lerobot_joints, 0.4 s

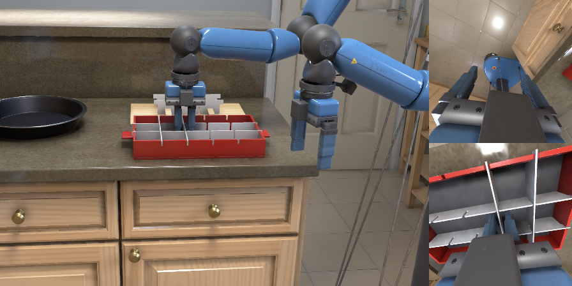R joints 0 27 69 0 -96 -75, 598 -213 36, 0 0 -100, 97 -25 0, 20. L joints -14 5 109 0 -115 14, 444 124 86, 0 0 -100, 0 -100 0, 94. Torso joints 819. Base. Camera 1043 1051 507, -36 -86 -35, -93 37 3
{"right_j1.pos": -0.2, "right_j2.pos": 26.9, "right_j3.pos": 69.1, "right_j4.pos": 0.1, "right_j5.pos": -95.9, "right_j6.pos": -75.1, "right_grip.pos": 21, "left_j1.pos": -14.2, "left_j2.pos": 5.4, "left_j3.pos": 109.1, "left_j4.pos": 0.0, "left_j5.pos": -114.5, "left_j6.pos": 14.2, "left_grip.pos": 100, "t1.pos": 819.3, "forward.pos": 0.0, "left.pos": 0.0, "turn_left.pos": 0.0}

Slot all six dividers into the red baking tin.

{"right_j1.pos": -0.3, "right_j2.pos": 26.9, "right_j3.pos": 73.6, "right_j4.pos": 0.1, "right_j5.pos": -100.4, "right_j6.pos": -75.1, "right_grip.pos": 21, "left_j1.pos": -14.2, "left_j2.pos": 5.4, "left_j3.pos": 109.2, "left_j4.pos": 0.0, "left_j5.pos": -114.5, "left_j6.pos": 14.2, "left_grip.pos": 100, "t1.pos": 819.3, "forward.pos": 0.0, "left.pos": 0.1, "turn_left.pos": 0.0}
